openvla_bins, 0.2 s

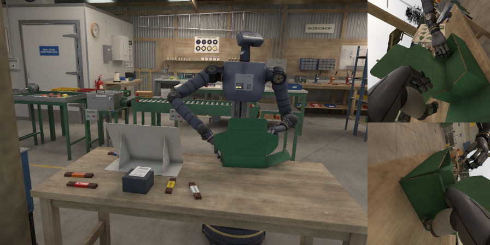R 234 226 1634, 7 94 -33, 100 -5 6, 5, tips 15 40 122, 20 60 125, 5 60 124, -13 58 122, -28 59 109. L 521 131 1620, -29 92 -26, 92 34 19, 30, tips 15 -24 124, 21 -69 125, 4 -69 125, -13 -70 122, -28 -72 110. Base. Camera 611, 2 -97 -23

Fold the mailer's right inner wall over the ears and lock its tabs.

128 127 131 128 130 128 0 128 128 128 128 128 128 128 127 128 128 128 128 128 128 128 138 119 126 149 121 147 79 128 128 128 128 128 128 128 128 128 128 128 128 128 128 128 128 128 128
